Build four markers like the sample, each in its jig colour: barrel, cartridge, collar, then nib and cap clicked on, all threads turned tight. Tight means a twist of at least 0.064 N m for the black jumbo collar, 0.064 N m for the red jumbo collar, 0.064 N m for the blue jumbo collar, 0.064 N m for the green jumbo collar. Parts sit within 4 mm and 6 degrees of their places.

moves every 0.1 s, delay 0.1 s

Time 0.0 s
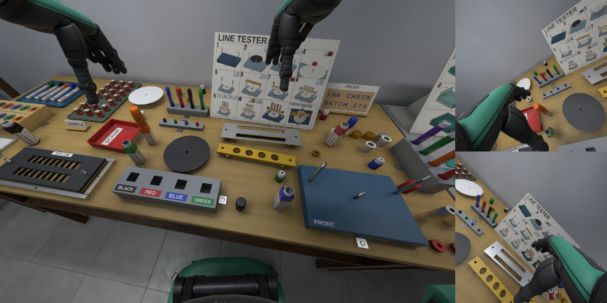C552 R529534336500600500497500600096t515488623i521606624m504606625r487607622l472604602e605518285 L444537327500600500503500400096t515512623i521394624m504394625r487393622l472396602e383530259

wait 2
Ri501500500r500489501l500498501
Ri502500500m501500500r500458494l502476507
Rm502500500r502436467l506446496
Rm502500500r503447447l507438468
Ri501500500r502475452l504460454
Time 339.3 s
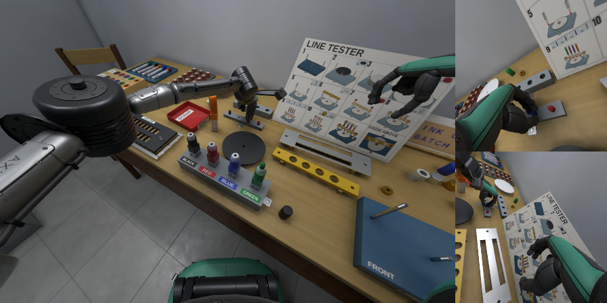C551 R604556337500600500477500597047t515516624i524577625m506578625r490540566l478539560e632532236 L526599376500600500473500404007t515463625i524442626m506441625r490460566l478461560e453537298

Lt500495499i500503499m500502499
Lt501490497i499504498m500503498r500500499l501500499
Lt501487496i499506498m500503498r500500497l501500497
Lm500504498
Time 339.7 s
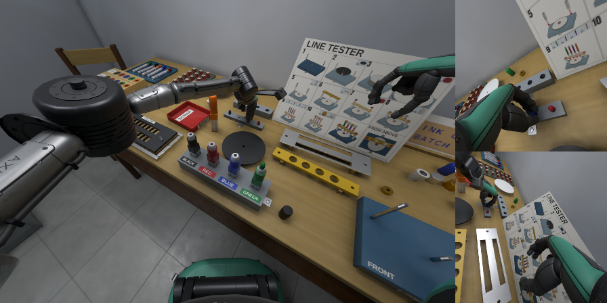C551 R604556337500600500477500597047t515516624i524577625m506578625r490540566l478539560e632532236 L526599376500600500473500404005t515463625i524443626m506443626r490460566l478461560e453537298

Lt501488496m500506497r500500497
L500495499i498506498r500500497l501500498
L500487499l501500498
L498477495
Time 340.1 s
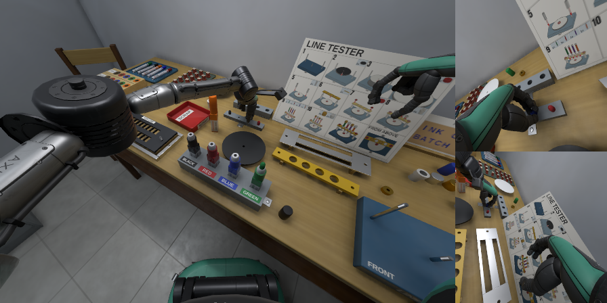C551 R604556337500600500477500597047t515516624i524577625m506578625r490540566l478539560e632532236 L526599376500600500473500404003t515461625i524444626m507443626r490460562l479461556e453536298

L497470486r500500497l500500498e483480501
L494465476e475475500
L492463468e471475498
L490464461t501487495i499507497m499506497r500499498l500499498e469477496
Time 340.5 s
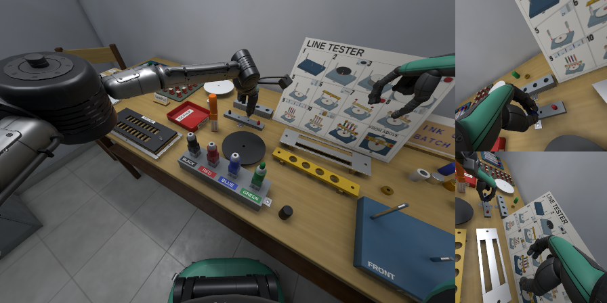C551 R604556337500600500477500597047t515516624i524577625m506578625r490540566l478539560e632532236 L524587370500600500473500404003t515461625i524444626m507443625r491460559l479461554e446528299

L489468457t501486495i499508497m499507497e470478494
L488473454t501485495i498508497e470481492
L488477452r499499499l500499499e472483491
L487480450i498507498r499499499e474484490
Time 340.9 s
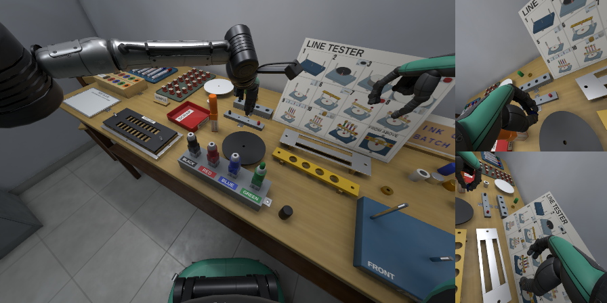C551 R604556337500600500477500597047t515516624i524577625m506578625r490540566l478539560e632532236 L520573353500600501473501404002t515460625i525445625m506443625r491459558l479460552e433519296

L487483450
L487484449
L487486448r500499499l500499499
L488489450e484489490
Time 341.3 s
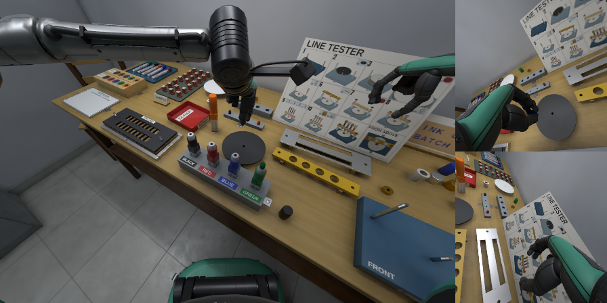C551 R604556337500600500477500597047t515516624i524577625m506578625r490540566l478539560e632532236 L514565331500600501473501404002t515460625i524444626m506443626r490458557l478459551e422513291

L488494454e487490491
L490499464e490495494
L494505477e495499497
L497507488t502488496r500499500
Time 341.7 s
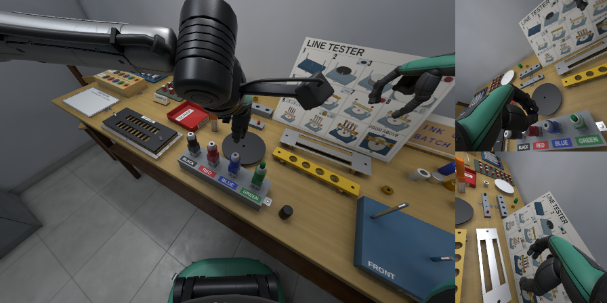C551 R604555337500600500477500597047t515516624i524577625m506578625r490540566l478539560e632532236 L510562314500600501473501404002t515460625i524444626m506443626r490458556l478458551e416510287

L499505494t502489496i498506497m500506497
L500502497t502490497i498506498
hold
Lm500505498
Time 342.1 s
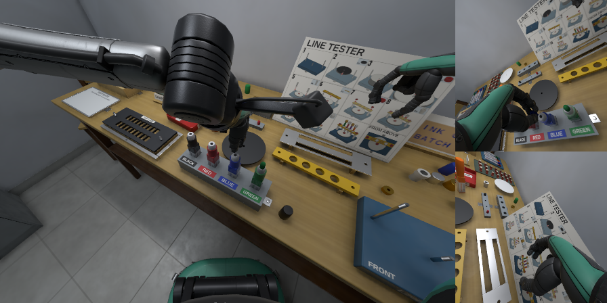C551 R604555337500600500477500597047t515516624i524577625m506578625r490540566l478539560e632532236 L508564308500600500473500404002t515461625i524444625m506443625r490457556l478458551e415510287

hold
hold
hold
L500502499499500498500
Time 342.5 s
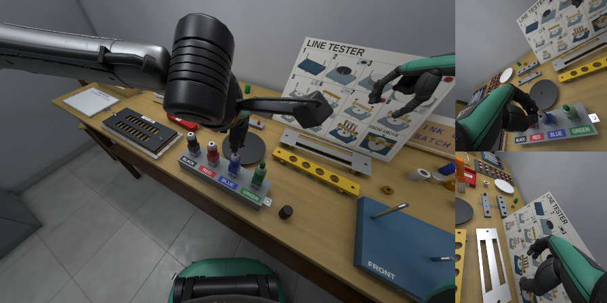C551 R604555337500600500477500597047t515516624i524577625m506578625r490540566l478539560e632532236 L508564308500600500473500404003t515461625i524444626m506443625r490457556l478458551e415510287

L500504499497500496500
L499505500497500496500
L499505500
L500504499
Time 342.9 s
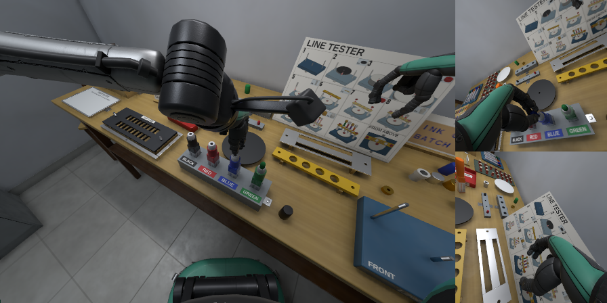C551 R604555337500600500477500597047t515516624i524577625m506578625r490540566l478539560e632532236 L508565308504600497473498404003t515461625i524444626m506443625r490457556l478458551e413512287

L500503500
L500504500
L500505500
L500505500
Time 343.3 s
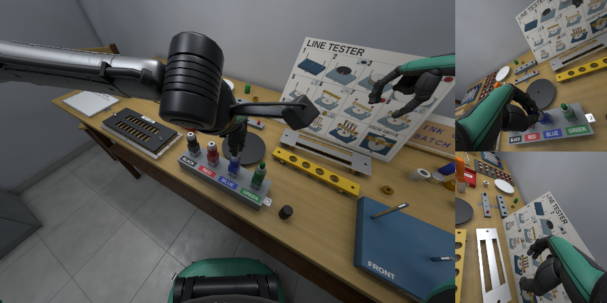C551 R604555337500600500477500597047t515516624i524577625m506578625r490540566l478539560e632532236 L508567308505600497473498404003t515461625i524444626m506443625r490457556l478458551e413513287

L500504500
L500503499
L500502499
hold
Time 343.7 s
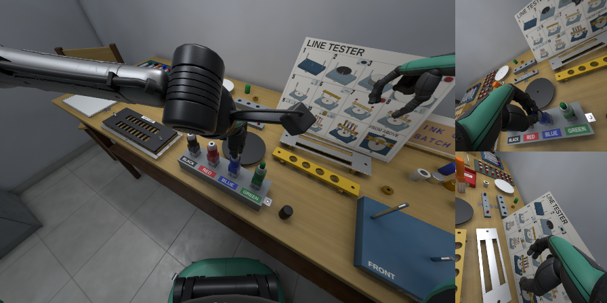C551 R604555337500600500477500597047t515516624i524577625m506578625r490540566l478539560e632532236 L509569308505600497473498404003t515461625i524444626m506443625r490457556l478458551e413514287

hold
Lt500494498i499503499m500503499
Lt500499500i500501500m500501500
Lt500501500i500499500m500499500
Lt500502500i500498500m500498500
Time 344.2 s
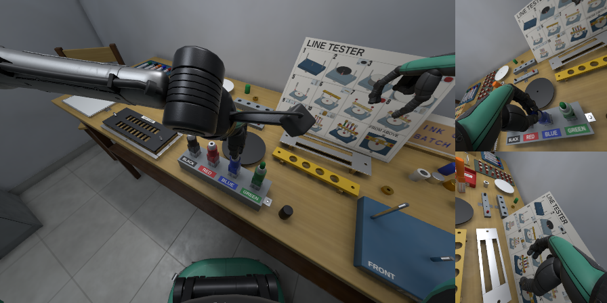C551 R604555337500600500477500597047t515516624i524577625m506578625r490540566l478539560e632532236 L509569308505600497473498404003t515461625i524444626m506443626r490457556l478458551e413514287

Lt500502500i500497500m500497500
Lt500503500i500497500m500497500
Lt500509499i500492499m500491499r500502503l500502503
L500500500t500510499i499491499m500490499r500503504l500501503
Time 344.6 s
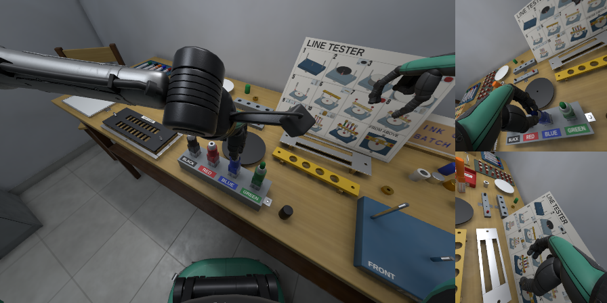C551 R604555337500600500477500597047t515516624i524577625m506578625r490540566l478539560e632532236 L508570308505600497473498404009t515464625i524441626m506440626r490457556l478458551e413514287

Lm500494500r500502506l501502506
Ll500500504
Li500499500m500501500r500500503l500500503
Lm500501500r500500502l500500502
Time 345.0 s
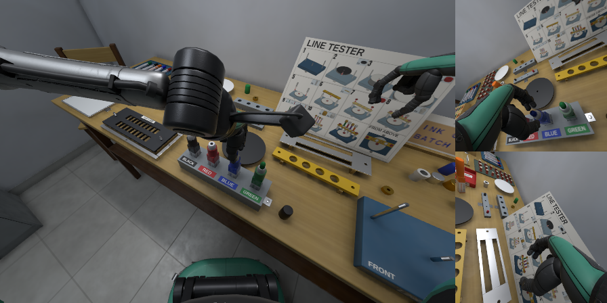C551 R604555337500600500477500597047t515516624i524577625m506578625r490540566l478539560e632532236 L509570308505600497473498404027t515473624i523432625m506431625r490460562l478460556e413514287

L500496500r500500502
L500489500501500502500r500500502
L501485503503500503500r500500502l500500501
L503486508503500503500r500500502
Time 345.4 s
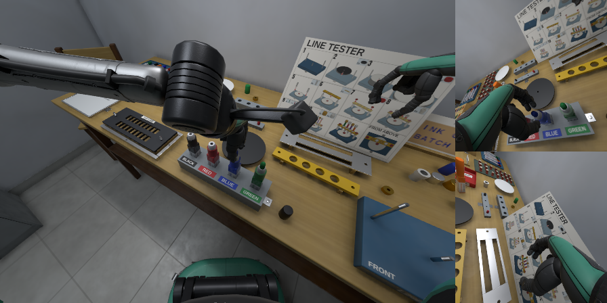C551 R604555337500600500477500597047t515516624i524577625m506578625r490540566l478539560e632532236 L508568308503600497473498404027t515474624i523432625m506432625r490460564l478460558e414513287

L504491512
L504497512500500501500l501501501
L502500509
L501500506
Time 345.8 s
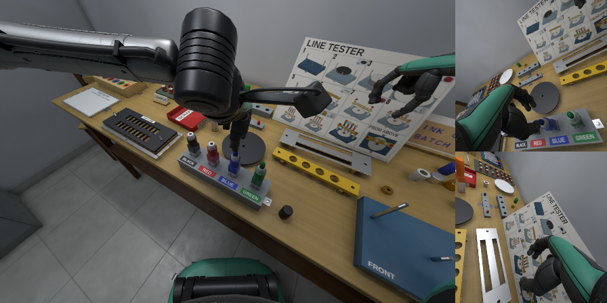C551 R604555337500600500477500597047t515516624i524577625m506578625r490540566l478539560e632532236 L510564312500600500473500404027t515474624i523432625m506432625r490460566l478460559e416511288

hold
hold
hold
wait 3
L500502500
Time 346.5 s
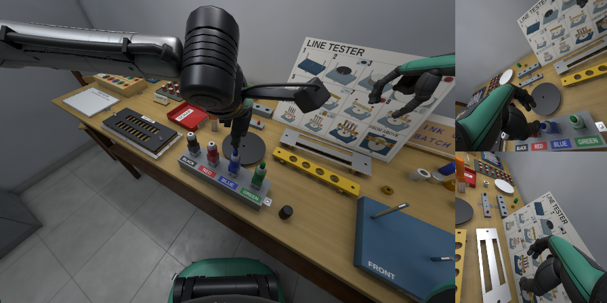C551 R604555337500600500477500597047t515516624i524577625m506578625r490540566l478539560e632532236 L510564314500600500473500404027t515474624i523432625m506432625r490460566l479461559e417512288

L501504500
L501506500
L500507500e502499500
L500508500
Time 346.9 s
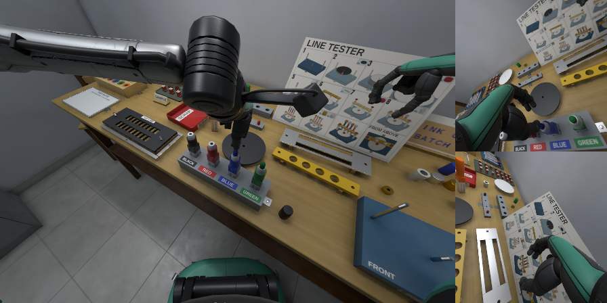C551 R604555337500600500477500597047t515516624i524577625m506578625r490540566l478539560e632532236 L510565314500600500473500404026t515474624i523432625m506432625r490460566l479461559e417512289

L500511500
L499512500
L499513500500500501500
hold
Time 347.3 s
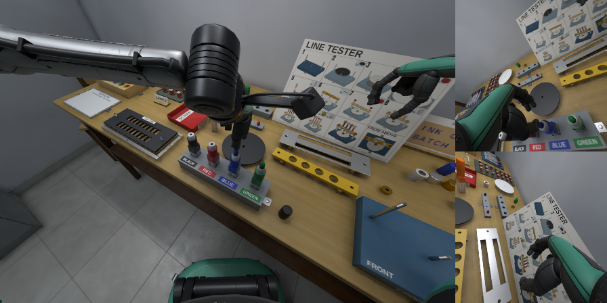C551 R604556337500600500477500597047t515516624i524577625m506578625r490540566l478539560e632532237 L511567315501600500473500404024t515471623i523432625m506432625r490460566l479461559e417512290

Lt501504502
hold
Lt501505502
R499500502t500503500i499498500m501498500 L498511501t502510502i500496500m500496500
R493503505t500508500i499493500m501492500 L498503501t502518502i500491500m500490500
R484507509t500504500i499499500m500499500 L496494501t502520502i500491500
